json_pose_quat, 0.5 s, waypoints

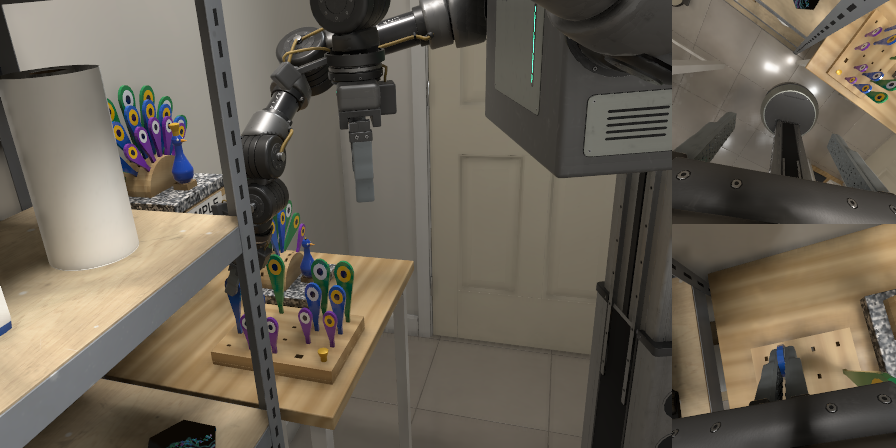R 618 -168 135, 41 -15 -90, -35 -93 0, 5. L 362 139 440, 0 0 -100, 0 -100 0, 110. Base. Camera 382 836 663, 2 -93 -38, -100 1 -8
{"right": {"position": [0.618, -0.168, 0.135], "rotation": [0.039, 0.958, -0.176, 0.223], "gripper": 0.005}, "left": {"position": [0.362, 0.139, 0.440], "rotation": [0.000, 1.000, 0.001, 0.000], "gripper": 0.110}, "base": [0.000, 0.000, 0.000]}

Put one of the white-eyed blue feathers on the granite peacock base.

{"right": {"position": [0.597, -0.214, 0.227], "rotation": [0.028, 0.955, -0.208, 0.208], "gripper": 0.000}}
